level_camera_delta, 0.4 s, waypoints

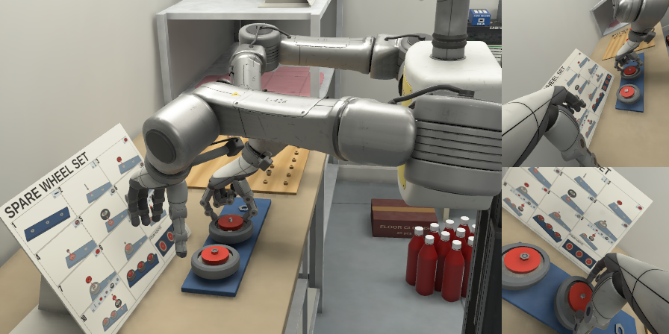R -68 643 1169, 3 100 -3, -98 4 21, 37, tips 13 15 127, 16 88 128, 7 48 72, -11 46 63. L -149 477 831, 0 100 0, 55 0 -83, 104, tips 9 10 133, 25 -112 135, 6 -113 135, -11 -113 131. Base. Camera 708, -1 41 91, 100 4 0

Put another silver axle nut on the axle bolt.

R515469558501506501502t500498501i500501502m500499507r500498507 L500500500500500500500 B500500500
